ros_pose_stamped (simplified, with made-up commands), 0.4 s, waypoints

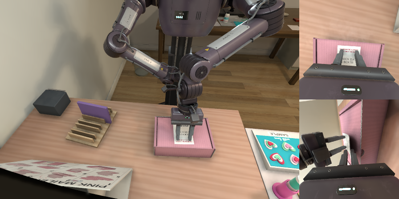R 525 7 941, 91 7 -41, -41 -3 -91, 9. L 608 0 935, 31 2 -95, 6 -100 0, 36. Base. Camera 970 -85 1498, -70 -9 -71, -11 99 -2
right_pose: {position: {x: 0.5254, y: 0.0068, z: 0.9413}, orientation: {x: -0.616, y: 0.569, z: -0.369, w: 0.400}}
right_gripper: {position: 0.0094}
left_pose: {position: {x: 0.6079, y: -0.0001, z: 0.9355}, orientation: {x: -0.987, y: -0.030, z: -0.156, w: 0.005}}
left_gripper: {position: 0.0361}
base: {forward: 0.0000, left: 0.0000, turn_left: 0.000}

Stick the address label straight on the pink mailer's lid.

right_pose: {position: {x: 0.5263, y: 0.0074, z: 0.9409}, orientation: {x: -0.616, y: 0.569, z: -0.369, w: 0.400}}
right_gripper: {position: 0.0090}
left_pose: {position: {x: 0.6080, y: 0.0015, z: 0.9308}, orientation: {x: -0.988, y: -0.029, z: -0.155, w: 0.005}}
